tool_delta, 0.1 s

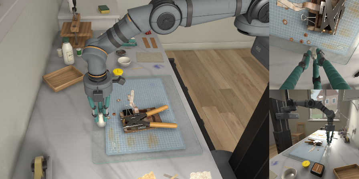R -110 663 639, 0 100 0, 92 0 -40, 24. Camera 1462, 2 63 78, 100 -4 0

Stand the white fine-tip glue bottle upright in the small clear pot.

R500500502500500500540
